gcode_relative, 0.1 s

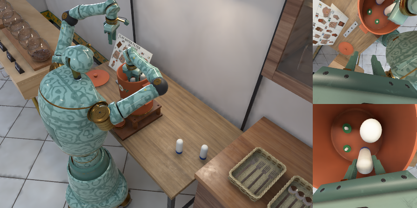R 412 -28 356, 0 0 -100, 36 -93 0, 41. L 410 157 570, -6 10 -99, -85 -52 0, 39. Base. Camera -256 -1067 1429, 44 54 -72, 77 -64 -1

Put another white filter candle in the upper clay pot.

T1 G91 G1 X-0.1 Y1.3 Z-0.1 A0.0 B0.0 C-11.8 S35.8
